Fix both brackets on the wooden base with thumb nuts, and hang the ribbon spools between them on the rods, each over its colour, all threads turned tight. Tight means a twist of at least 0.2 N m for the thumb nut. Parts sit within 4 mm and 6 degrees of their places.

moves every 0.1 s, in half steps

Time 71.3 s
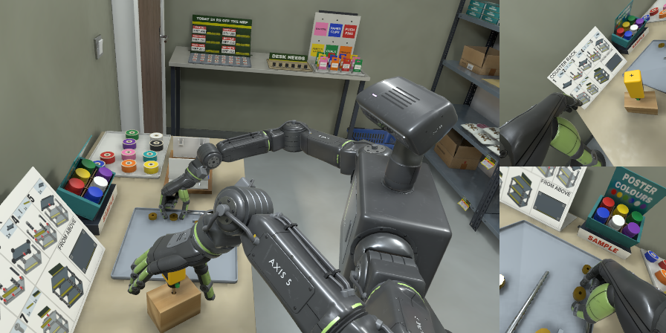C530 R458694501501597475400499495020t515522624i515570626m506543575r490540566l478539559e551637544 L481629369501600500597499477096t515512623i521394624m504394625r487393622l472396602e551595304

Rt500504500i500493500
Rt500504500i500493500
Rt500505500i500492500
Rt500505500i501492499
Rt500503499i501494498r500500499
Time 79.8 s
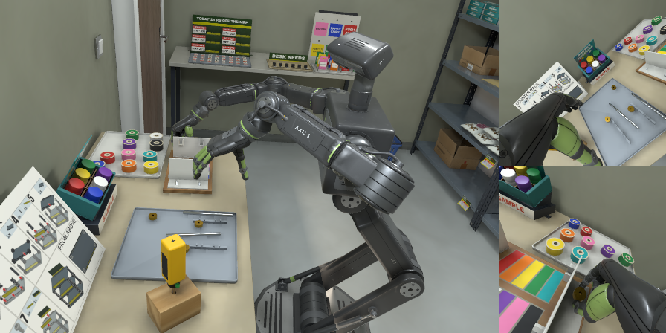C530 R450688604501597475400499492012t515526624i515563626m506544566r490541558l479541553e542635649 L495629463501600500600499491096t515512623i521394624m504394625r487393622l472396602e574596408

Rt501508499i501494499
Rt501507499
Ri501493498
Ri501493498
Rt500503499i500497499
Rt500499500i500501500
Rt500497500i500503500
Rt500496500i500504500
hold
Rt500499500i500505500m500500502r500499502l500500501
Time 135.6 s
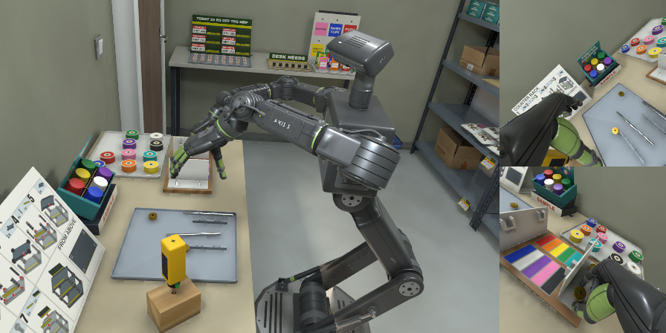C530 R470689605506597475403500475017t515524624i515569626m506544574r490540566l479539560e557636659 L481630463500600500600500492096t515512623i521394624m504394625r487393622l472396602e567586414

Rt500504500i500495500
Rt500503500i500495500
Rt500499500i500499500
Rt501511497i502488496m500500499r500500498l500501499
Rt502523492i504477491m500500497r500500497l501500497
Rt503532488i505469486
Rt503530488m500500497r500500497l501501497
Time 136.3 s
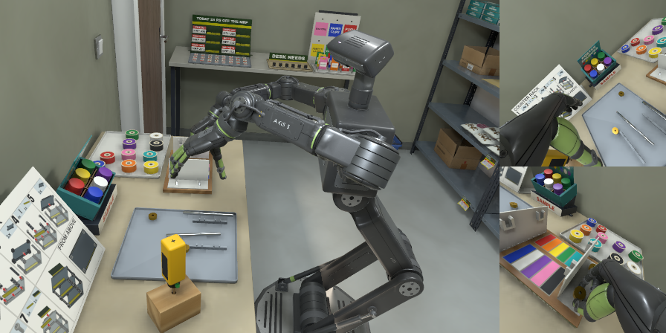C530 R470689605506597475403500475010t516529624i517564625m506544572r490540564l479539557e557636659 L481630463500600500600500492096t515512623i521394624m504394625r487393622l472396602e567586414

Rt503530488m500500497r500500497l501500497
Rm500500497
R503496499500506500500m500500497r500500497l500500498
R503496499500520500500
R504498500500530500500m500500497r500501497l500500498
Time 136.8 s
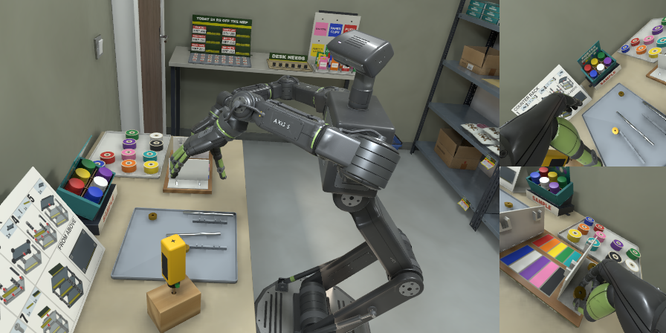C530 R470689605505597475402500482010t515529624i516564625m506544568r490540560l479540554e557636660 L481630463500600500600500492096t515512623i521394624m504394625r487393622l472396602e567586414

R504498500501532498500
R503498499501532498500t505529488m500500497r500501498l500501498
R503498499502534501500
R503498499502534501500t509529488m500501498r500501498
R502498501500534500500
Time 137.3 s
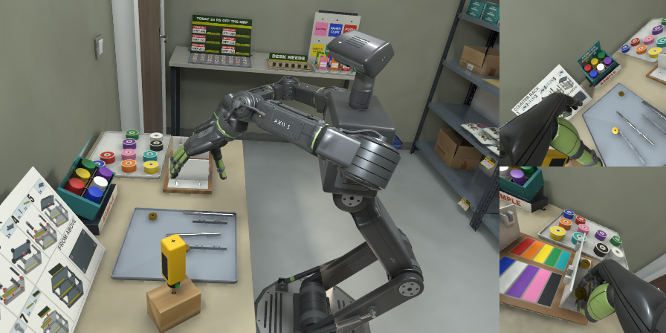C530 R470689605497597475401500512009t510530623i517564625m506544564r490541557l479540552e557636660 L482630463500600500600500492096t515512623i521394624m504394625r487393622l472396602e567586414

R502498501500534500500m500501498r500501499l500501499
R502498501500534500500
R502498501500526500500t512529488r499502499
hold
R502498501500504500500
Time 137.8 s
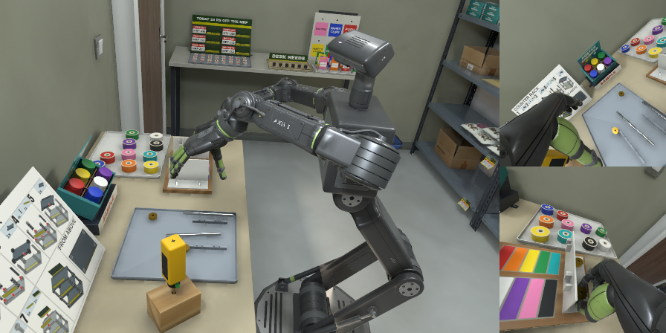C530 R470689605492597476406500535009t510530623i517563625m506545562r490543556l478541551e555638658 L481630463500600500600500492096t515512623i521394624m504394625r487393622l472396602e567586414

Rt514529488
hold
R502498501500506500500
R502498501500514500500t514530488
R501498498500516500500
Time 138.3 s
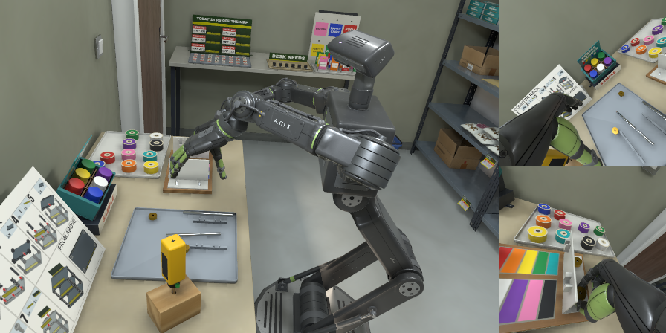C530 R470689605491597477408501539010t511530623i518563625m506545562r490543556l478542551e555638658 L481630463500600500600500492096t515512623i521394624m504394625r487393622l472396602e567586414

hold
Rt515530488
hold
Rt516530487
Lm500501500
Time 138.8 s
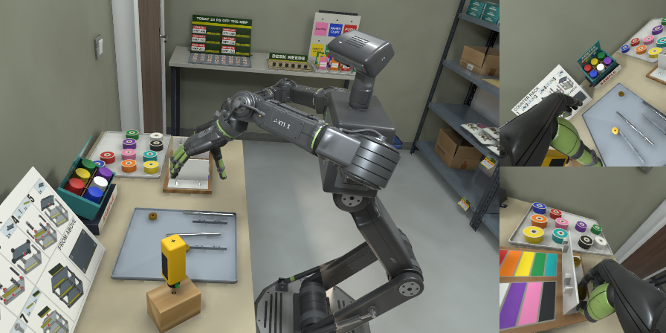C530 R470689605490597477409501542010t512529623i518563625m506545562r490543556l478542551e554639657 L481630463500600500600500492096t515512623i521394624m504394625r487393622l472396602e567586414

Li498500500m500515500r500508501l500501501
Li496500500m500547485r500538496l502520507
Li495500500m501556465r502563471l505552499
Li496500500m502544453r502555450l507563472
Rt515531487i503471487 Lm502519463r502529450l505544452
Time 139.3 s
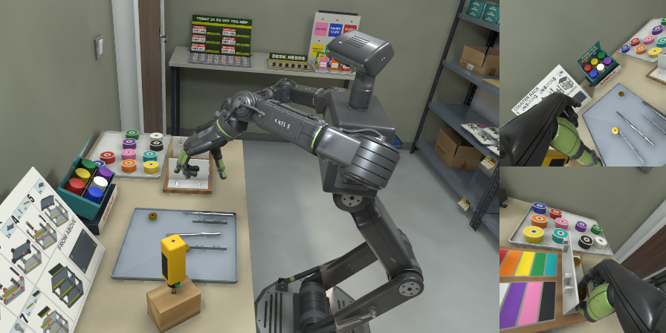C530 R470689605490597477409501542010t514529624i517563625m506545562r490543556l478542551e554639657 L481630463500600500600500492074t515512623i516395624m505451594r489454596l476446602e567586414

Lr501506474l502515459
Ll500500480
R501498498 Lm500500498r501500498
Lm500500499r500499497l501500498e496508495
Le489524491
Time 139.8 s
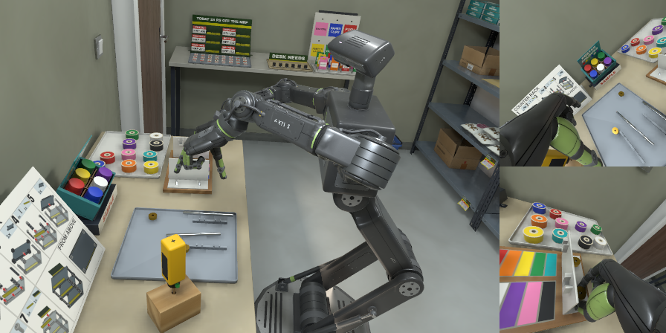C530 R470689605490597477409500542011t515529624i517563625m506545562r490543556l478542551e554638657 L482630463500600500600500492072t515512623i515395624m506456575r490460568l478461560e566587413

Lr500500498e486532489
Le484536487
Le485534490
Le485530493
Rt514531486i503472487 Le487526494
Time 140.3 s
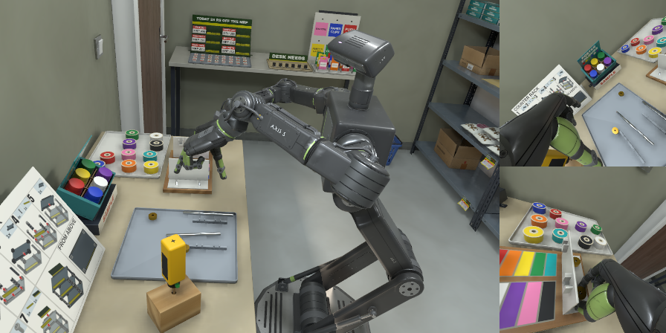C530 R470689605490597477409500542011t515529624i517563625m506545562r490543556l478542551e554639657 L481630463500600500600500492072t515512623i515395624m506456574r490460566l479461560e563596411

hold
hold
hold
Rt491522492i504471487 L504498500
Rt489503501i503481491 L508498495
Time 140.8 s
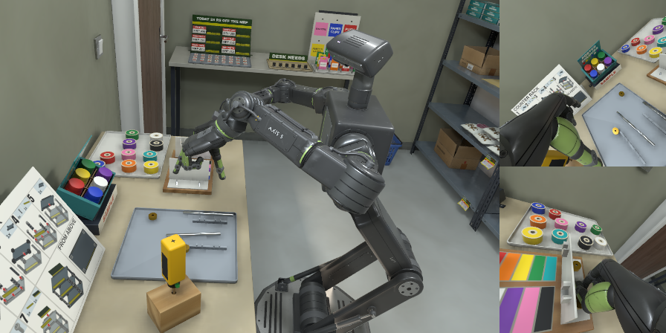C530 R469689605490597477410500543000t529556613i518550620m506545562r490543556l478542551e554639657 L481630463500600500600500492072t515512623i515395624m506456574r490460566l479461560e562598410

Rt490502502i503483492 L509498489500498500500
R503496499t491504500i503482491 L503496502500500500500
R502498501500500500500i504481490
Rt492504498
Rt492506497i504482490
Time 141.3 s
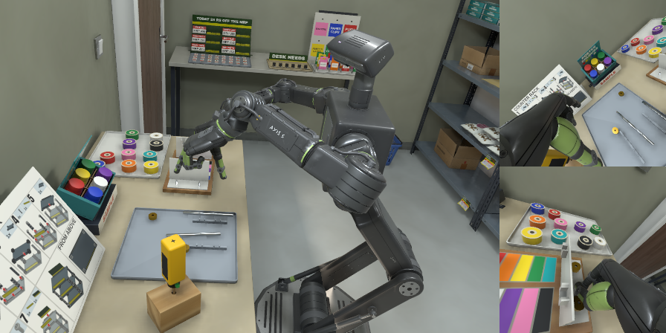C530 R469689605489597477410500543000t528555616i518548621m506545562r490543556l478542551e554639657 L481630463500600500600500492072t515512623i515395624m506456574r490460566l479461560e562597410

Ri504482490
Rt492504498i503484492l500501500
Rt491497501i501491497m500501498r500501498l500501498
R503498499t489485507i497513505m500499512r500497511l501497509
Rt489485507i496513505
Rt490485506
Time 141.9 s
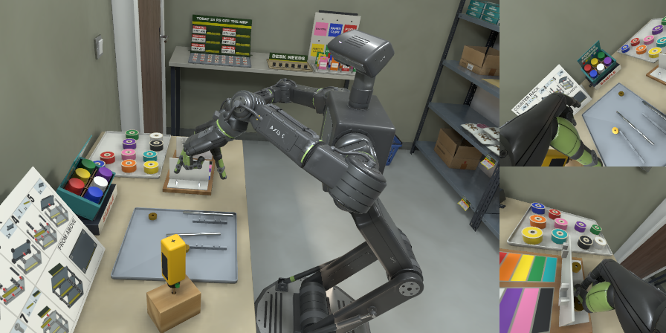C530 R469689605489597477410500543000t524548619i516555625m506543570r490540563l479539557e554639657 L481630463500600500600500492072t515512623i515395624m506456574r490460566l479461560e562597410

Rt493491503r500500503
Ri499501500
Rt495490503 L504498500
Rt496497501i501485497m500500499r500500499l500501499 L507498497
Rt497508496i504474490m500500497r500500497l500501498 L508500488500498500500
